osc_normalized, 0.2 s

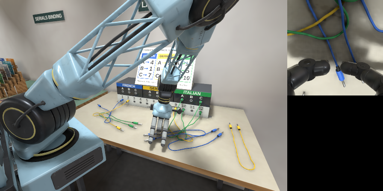R 541 -51 27, -9 8 -99, -85 -53 4, 16, tips 0 -21 158, 30 123 159, 0 19 160, -30 123 159. Base. Camera 5 -466 501, 66 66 -36, 70 -72 -2

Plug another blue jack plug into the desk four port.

[-0.006, 0.001, -0.077, 0.000, 0.000, 0.000, 0.79, 0.000, 0.000, 0.000, 0.000, 0.000, 0.000, 0.000, 0.000, 0.000, 0.000, 0.000, 0.000, 0.000, 0.000, 0.000]
